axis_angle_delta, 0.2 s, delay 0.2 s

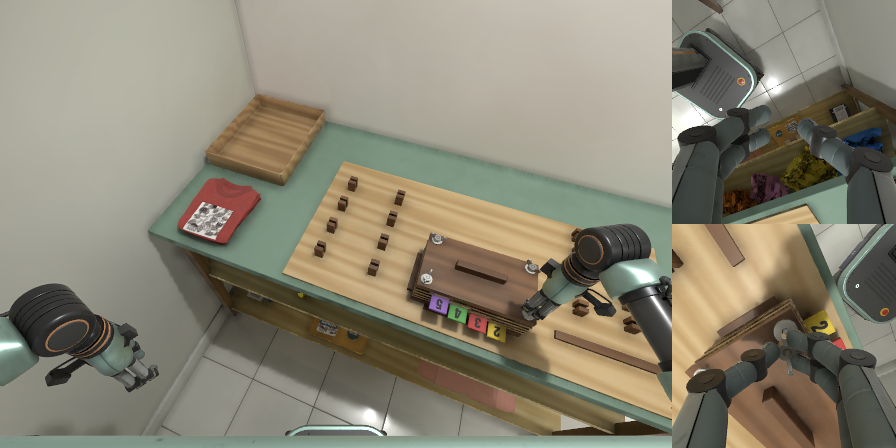R 397 -430 964, 0 0 -100, -65 76 0, 6, tips 0 -12 145, 12 9 146, -12 12 147. L 273 363 988, 0 0 -100, 79 61 0, 23, tips 0 21 146, 12 -19 147, -12 -20 147. Base. Head 0 54. Camera 125 1 1641, 58 0 -81, 0 -100 0

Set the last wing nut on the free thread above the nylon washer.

right position: -0.4 -0.4 -1.7; rotation: -0.36 -0.93 0.12 0.1; gripper: 0.0; thumb: 0.0 1.2 -0.5; index: 0.0 -0.7 -0.3; middle: 0.0 -1.2 -0.5
left position: -0.1 0.0 0.0; gripper: 2.3; thumb: 0.0 0.0 0.0; index: 0.0 0.0 0.0; middle: 0.0 0.0 0.0
base: 0.0 0.0 0.0
